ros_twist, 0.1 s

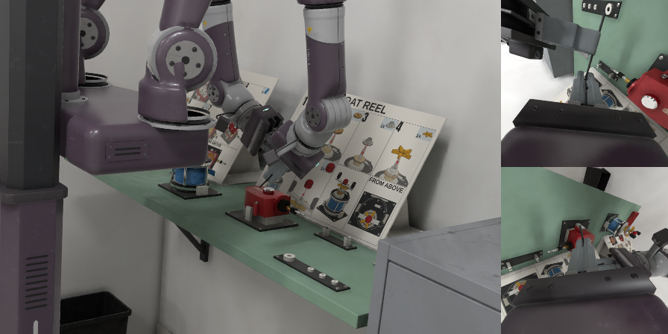R 321 -138 138, 10 72 -69, -47 64 60, 2. L 377 -121 153, 18 -83 -52, 12 54 -83, 6. Base. Camera -615 -1272 511, 59 77 -24, 80 -59 8

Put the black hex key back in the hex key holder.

right_twist: {linear: {x: 0.000, y: 0.000, z: 0.000}, angular: {x: 0.00, y: 0.00, z: 0.00}}
right_gripper: {position: 0.000}
left_twist: {linear: {x: 0.000, y: 0.000, z: 0.000}, angular: {x: 0.00, y: 0.00, z: 0.00}}
left_gripper: {position: 0.030}
cmd_vel: {linear: {x: 0.000, y: 0.000}, angular: {z: 0.00}}
